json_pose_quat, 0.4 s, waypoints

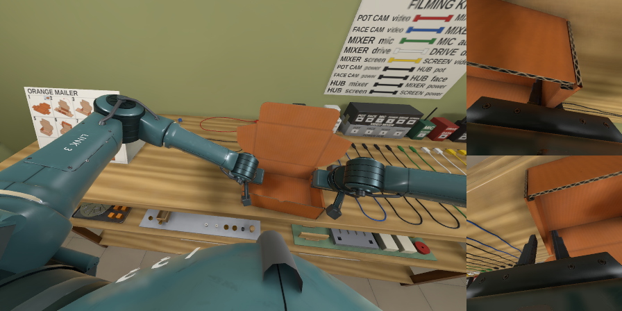R 468 -203 74, 50 0 -87, 1 100 1, 30. L 483 45 26, 50 0 -87, 3 100 1, 10. Base. Head 12 44. Camera 109 17 509, 70 15 -70, 21 -98 0
{"right": {"position": [0.468, -0.203, 0.074], "rotation": [0.257, 0.007, 0.966, 0.001], "gripper": 0.030}, "left": {"position": [0.483, 0.045, 0.026], "rotation": [0.260, 0.015, 0.966, 0.002], "gripper": 0.010}, "base": [0.000, 0.000, 0.000], "head": [0.214, 0.770]}

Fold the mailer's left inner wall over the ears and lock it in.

{"right": {"position": [0.456, -0.210, 0.120], "rotation": [0.256, 0.006, 0.967, -0.002]}, "left": {"position": [0.484, 0.080, 0.025], "rotation": [0.260, 0.018, 0.965, 0.004], "gripper": 0.009}}
